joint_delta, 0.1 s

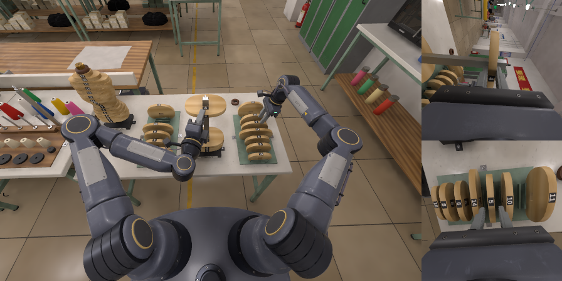R joints 39 76 75 55 105 -87 -76, 621 -291 130, 0 26 -97, 100 0 0, 31. L joints 25 72 64 138 1 -93 12, 475 14 325, 97 -26 0, 0 0 100, 17. Torso joints 535. Base. Camera 45 -3 788, 56 -2 -83, -3 -100 0

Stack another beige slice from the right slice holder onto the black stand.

R501507496502496508502500 L506562401486391485526483 T498 B500500500
